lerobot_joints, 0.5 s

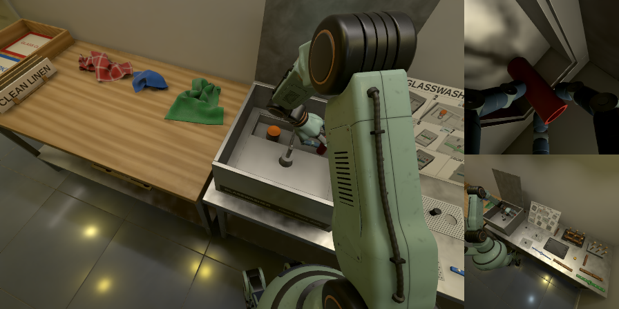R joints 1 44 100 -56 58 145, 447 -187 93, -18 -70 -69, -14 -67 72, 36, tips 0 -28 147, 20 14 148, -23 12 148. Torso joints 280. Base. Head -8 58. Camera 41 201 736, 52 -7 -85, -14 -99 0
{"j1.pos": 1.2, "j2.pos": 43.6, "j3.pos": 99.8, "j4.pos": -55.9, "j5.pos": 58.2, "j6.pos": 144.8, "grip.pos": 25, "thumb_x.pos": 0.0, "thumb_y.pos": -28.4, "thumb_z.pos": 146.9, "index_x.pos": 20.0, "index_y.pos": 13.7, "index_z.pos": 148.4, "middle_x.pos": -22.9, "middle_y.pos": 11.6, "middle_z.pos": 148.5, "t1.pos": 279.7, "forward.pos": 0.0, "left.pos": 0.0, "turn_left.pos": 0.0, "pan.pos": -8.0, "tilt.pos": 58.0}

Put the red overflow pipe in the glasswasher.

{"j1.pos": 8.3, "j2.pos": 37.2, "j3.pos": 103.5, "j4.pos": -44.5, "j5.pos": 44.4, "j6.pos": 127.7, "grip.pos": 39, "thumb_x.pos": 0.0, "thumb_y.pos": -33.8, "thumb_z.pos": 147.0, "index_x.pos": 31.2, "index_y.pos": 18.3, "index_z.pos": 147.5, "middle_x.pos": -30.9, "middle_y.pos": 18.3, "middle_z.pos": 147.5, "t1.pos": 279.7, "forward.pos": -0.2, "left.pos": -0.1, "turn_left.pos": 0.0, "pan.pos": -8.0, "tilt.pos": 58.0}
